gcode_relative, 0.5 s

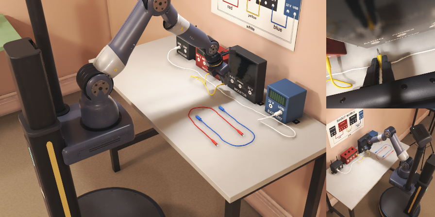R 652 -20 860, 42 0 -91, 1 -100 0, 8. Base. Camera -346 -1253 1797, 40 72 -56, 86 -51 -5

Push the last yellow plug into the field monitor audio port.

G91 G1 X2.8 Y0.0 Z-1.9 A0.0 B0.0 C0.0 S0.4
